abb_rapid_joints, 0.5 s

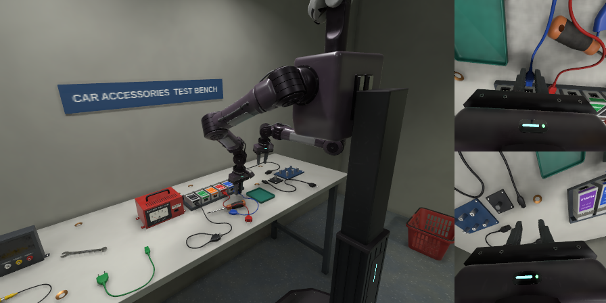R joints 13 3 -22 92 -27 -91 64, 519 -87 153, 23 -6 -97, 26 97 0, 34. L joints 62 27 -102 76 -54 -25 137, 480 126 39, 13 1 -99, -4 100 0, 18. Torso joints 944. Base. Camera -402 769 610, 80 -53 -29, -57 -82 -5
T_ROB_R: MoveAbsJ [12.9,3.3,-21.5,91.5,-27.3,-91.2,63.6], vmax, fine, tool0;
T_ROB_R: g_MoveTo 33.9;
T_ROB_L: MoveAbsJ [61.8,27.0,-101.7,76.3,-54.3,-24.5,137.1], vmax, fine, tool0;
T_ROB_L: g_MoveTo 17.9;
Set_torso [944.3];
Set_base [0.0,0.0,0.0];

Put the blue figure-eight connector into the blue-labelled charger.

T_ROB_L: MoveAbsJ [61.9,26.7,-101.5,75.5,-54.4,-24.2,136.6], vmax, fine, tool0;
T_ROB_L: g_MoveTo 0.0;
Set_base [0.1,0.3,0.0];
